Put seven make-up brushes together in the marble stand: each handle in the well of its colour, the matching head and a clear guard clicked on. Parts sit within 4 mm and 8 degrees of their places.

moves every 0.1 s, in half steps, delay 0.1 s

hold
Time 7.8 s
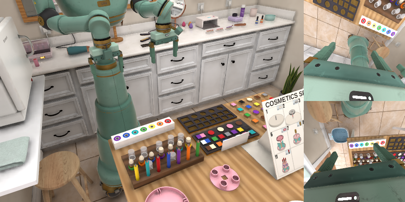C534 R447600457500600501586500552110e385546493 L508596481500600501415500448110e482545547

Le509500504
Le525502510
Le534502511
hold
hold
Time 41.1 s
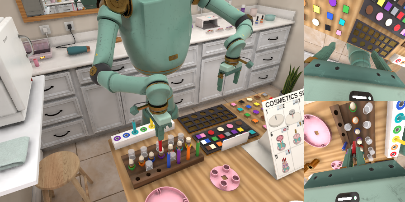C534 R500640404500600499460500592012e441593445 L588638483499600501417500444110e621577547

R518496597502498499500
R518498597e486518525
R518500599e492518525
R520502598e496516522
R520504596e499514521
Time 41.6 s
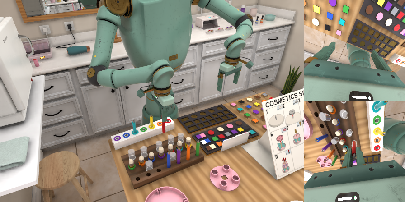C534 R504639429500600499460501591012e437597452 L588638483499600501417500444110e621577547

R518508597502498501500e504518522
R517510593e507520525
R518514588
R515516572
R511520555
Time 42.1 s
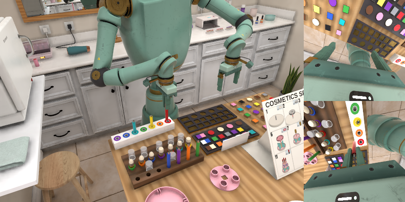C534 R509642452499600500459500591012e439602458 L588638483499600500417500444110e621577547

R505520534
R502520516
R500516506
R501510502
R500506500
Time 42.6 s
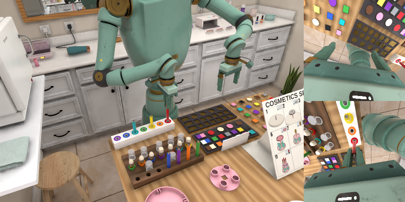C534 R509647457499600501459499591012e439604462 L588638483499600501417500444110e621577547

hold
hold
hold
R498506501
R500510500
R500514500
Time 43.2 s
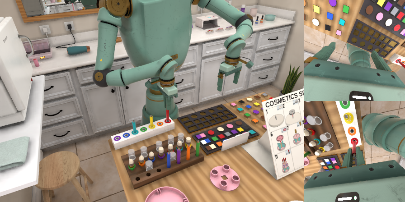C534 R509648456499600501459499591012e439604462 L588638483499600501417500444110e621577547

R500514500
R501516502
R500514500e499506513
R498508501
hold
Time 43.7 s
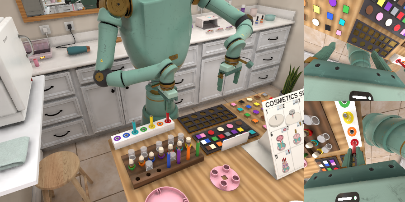C534 R509652456499600501459499591012e439605465 L588638483499600500417500444110e621577547

hold
hold
R500512500
R500524500
R500526500
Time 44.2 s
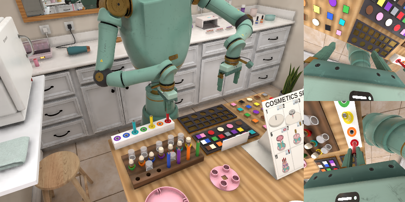C534 R509655456499600501459499591012e439606465 L588638483499600501417500444110e621577547

R500522500
R500516500
R500510500499500498514
hold
R498502501500500500500
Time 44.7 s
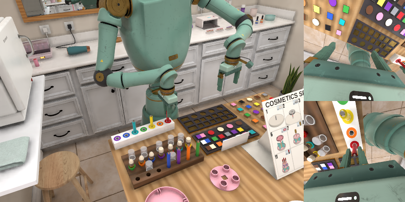C534 R510658456500600501459499591026e438606466 L588638483499600500417500444110e621577547

hold
R501496502
R500484500
R500466500
R500446500
R500432494
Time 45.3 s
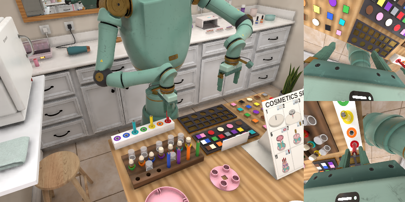C534 R509654457500600501459499591026e439605464 L588638483499600501417500444110e621577547

R497442459e505484465
R496462422e506480461
R494478402e506478459
R493486396e508478462
R493490396500502500500e510480468
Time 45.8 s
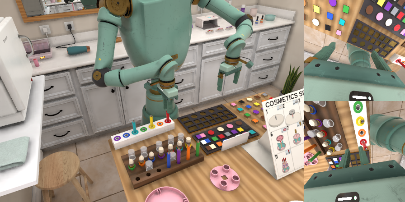C534 R509643440499600501459499591026e440600455 L588638483499600501417500444110e621577547

R493492398e515482471
R493496398e521484471
R495498398e526484472
R495498396
R493500398
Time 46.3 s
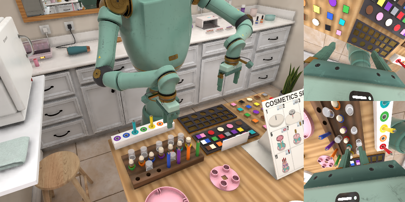C534 R507641413500600502459498591026e447595447 L588638483499600501417500444110e621577547

R493504406
R496506416
R497510435496502501500
R498512453
R497514474
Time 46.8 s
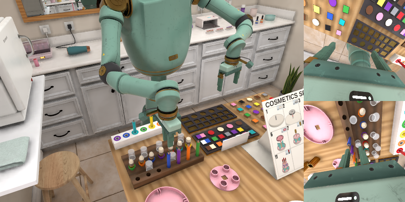C534 R506643391499600501460498592026e455590440 L588638483499600501417500444110e621577547

R499514488
R501512498
R500508500
R501506502
hold
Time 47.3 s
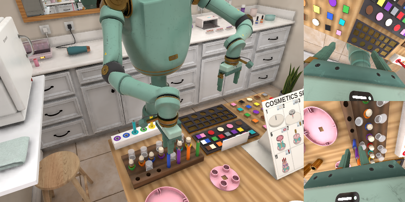C534 R506646389499600500460499592026e456590440 L588638483499600501417500444110e621577547

hold
hold
R500514500
R500530500
R501536502
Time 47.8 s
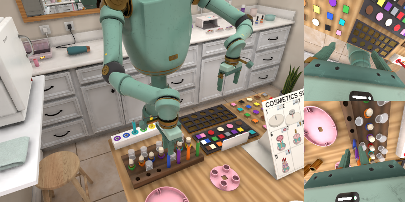C534 R506650389499600500460499592026e457590441 L588638483499600500417500444110e621577547

R500534500
R500532500
R500528500
R501518502
R499510502
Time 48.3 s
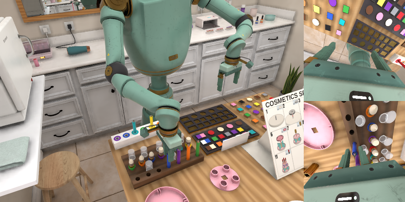C534 R506658389499600500461499592026e459591442 L588638483499600501417500444110e621577547

hold
hold
R500498500500500500474
hold
hold
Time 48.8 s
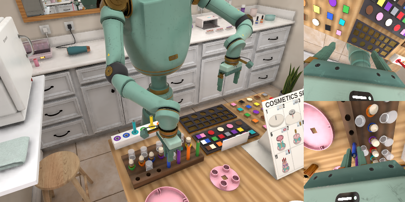C534 R506658389499600500460499592012e459591442 L588638483499600501417500444110e621577547

hold
R500496500
R500484500
R498466501
R497446503
R494432508
